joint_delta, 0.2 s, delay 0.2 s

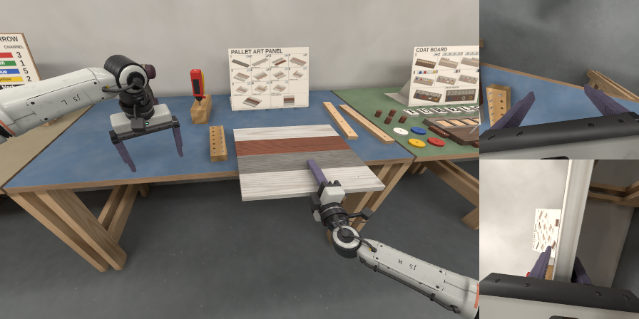R joints 30 46 -65 95 -58 -45 24, 637 -240 11, 100 6 0, 0 0 -100, 40. L joints 93 35 -89 74 -97 90 -111, 600 249 85, 15 8 -98, -50 87 0, 128. Torso joints 258. Base. Head 0 40. Camera 155 0 456, 77 0 -64, 0 -100 0

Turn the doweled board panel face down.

R416566500618468433498500 L500500500500500500500501 E500500
